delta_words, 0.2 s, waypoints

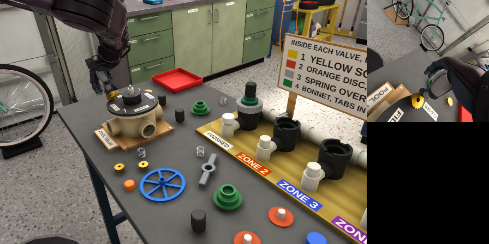R -263 356 763, 0 100 0, -72 0 69, 34, tips 10 17 104, 20 64 105, 6 64 105, -8 33 55, -18 33 50. Base. Camera 471, -2 53 85, 100 5 0

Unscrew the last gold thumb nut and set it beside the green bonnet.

R near 18 tipaway 0 open 1t502499501i500500500m500500500r500500500l500500499 B500500500
